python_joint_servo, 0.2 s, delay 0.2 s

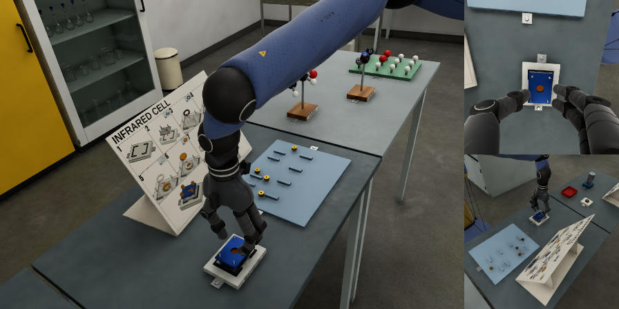R joints 106 -9 -113 68 -71 25 -7, 818 259 75, -1 2 -100, -100 10 2, 41, tips 0 -32 177, 15 31 178, -15 31 178. Torso joints 623. Camera 491 718 684, 46 -69 -57, -86 -49 -10
arm.servo_j([1.845, -0.157, -1.975, 1.180, -1.240, 0.431, -0.121])
arm.gripper.move(0.041)
arm.move_thumb(0.000, -0.032, 0.177)
arm.move_index(0.015, 0.031, 0.178)
arm.move_middle(-0.015, 0.031, 0.178)
torso.move(0.623)

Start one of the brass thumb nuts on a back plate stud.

arm.servo_j([1.847, -0.158, -1.975, 1.177, -1.243, 0.435, -0.124])
arm.move_thumb(0.000, -0.033, 0.177)
